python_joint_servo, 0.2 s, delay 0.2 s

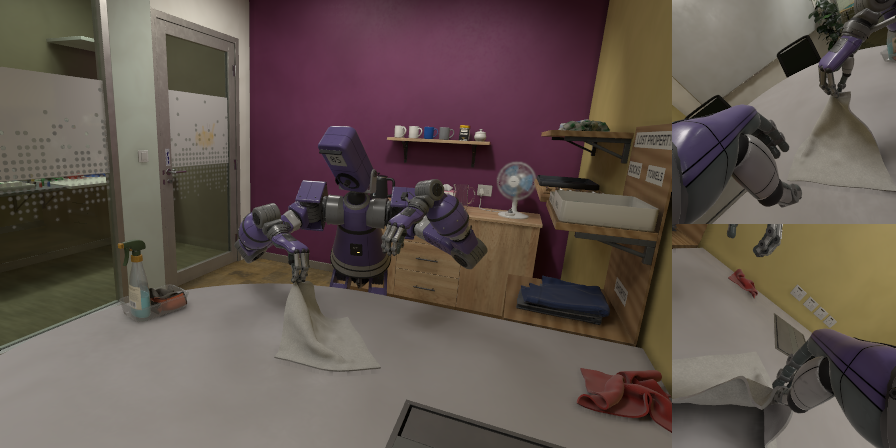R joints 94 35 -32 98 76 -77 -20, 600 -95 188, 22 18 -96, 45 86 26, 0, tips 14 42 124, 22 53 126, 4 54 125, -13 48 122. L joints 99 49 -24 119 77 -94 24, 507 168 274, 11 -16 -98, -85 50 -18, 45, tips 15 -17 124, 21 -77 125, 4 -77 126, -13 -77 121. Torso joints 283. Base. Camera 1699 204 617, -96 -17 -22, -19 98 4
right.servo_j([1.637, 0.607, -0.558, 1.710, 1.332, -1.350, -0.352])
right.gripper.move(0.000)
right.move_thumb(0.014, 0.042, 0.124)
right.move_index(0.022, 0.053, 0.126)
right.move_middle(0.004, 0.054, 0.125)
right.move_ring(-0.013, 0.048, 0.122)
left.servo_j([1.733, 0.858, -0.415, 2.082, 1.351, -1.636, 0.423])
left.gripper.move(0.045)
left.move_thumb(0.015, -0.017, 0.124)
left.move_index(0.021, -0.077, 0.125)
left.move_middle(0.004, -0.077, 0.126)
left.move_ring(-0.013, -0.077, 0.121)
torso.move(0.283)
base.move(0.000, 0.000, 0.000)

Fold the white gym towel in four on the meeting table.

right.servo_j([1.780, 0.564, -0.563, 1.672, 1.300, -1.463, -0.081])
right.move_thumb(0.017, 0.058, 0.117)
right.move_index(0.020, 0.043, 0.121)
right.move_middle(0.004, 0.049, 0.122)
right.move_ring(-0.013, 0.049, 0.122)
left.servo_j([1.586, 0.908, -0.336, 2.003, 1.409, -1.530, 0.339])
left.gripper.move(0.039)
left.move_thumb(0.015, -0.020, 0.124)
left.move_index(0.021, -0.075, 0.125)
left.move_middle(0.004, -0.075, 0.125)
left.move_ring(-0.013, -0.076, 0.121)
